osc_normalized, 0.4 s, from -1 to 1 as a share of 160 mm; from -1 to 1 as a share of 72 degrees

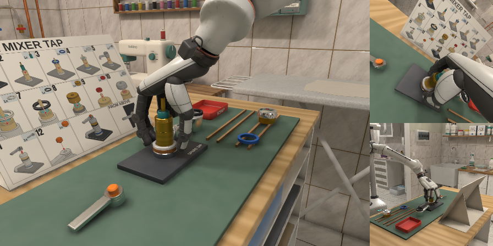R 602 356 56, -1 0 -100, 97 23 -1, 60, tips 21 26 177, 34 107 178, 9 107 178, -14 57 93, -31 55 85. Camera 181 697 296, 68 -65 -35, -69 -72 -2

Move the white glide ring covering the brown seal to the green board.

[0.000, 0.000, 0.000, 0.000, 0.000, 0.000, 0.30, 0.000, 0.047, 0.000, 0.000, -0.041, 0.000, 0.000, -0.047, 0.000, 0.000, 0.000, 0.000, 0.000, 0.000, 0.000]
